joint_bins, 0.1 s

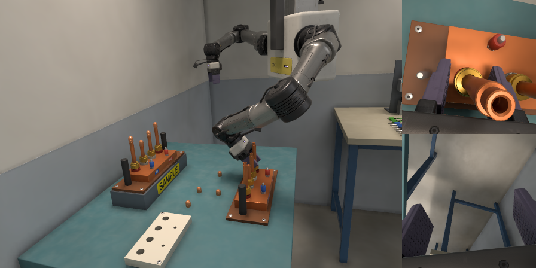R joints 5 103 -12 138 -87 76 -135, 309 -398 323, 0 0 -100, 0 -100 0, 94. L joints 62 43 -103 105 84 -99 36, 322 261 77, -55 34 -76, 52 86 0, 41. Torso joints 499. Base. Camera 675 1197 519, -16 -94 -30, -98 19 -8

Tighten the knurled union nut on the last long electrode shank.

128 128 127 128 128 128 128 255 130 127 125 129 126 128 125 58 128 128 128 128
